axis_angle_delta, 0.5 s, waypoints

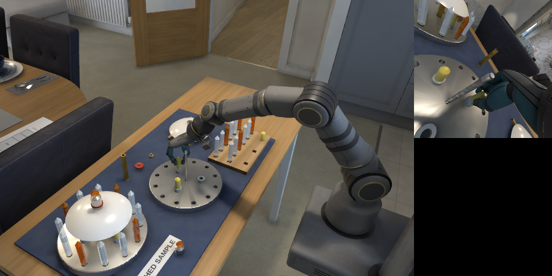R 595 66 902, 0 0 -100, 93 37 0, 10, tips 12 28 105, 21 49 105, 5 52 105. Base. Camera 143 774 1607, 36 -72 -59, -88 -47 4

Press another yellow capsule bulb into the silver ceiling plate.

position: 0.1 0.0 0.5; gripper: 0.0; thumb: 0.1 0.9 -0.3; index: -0.1 -0.5 -0.2; middle: 0.1 -0.5 -0.2
base: 0.0 0.0 0.0
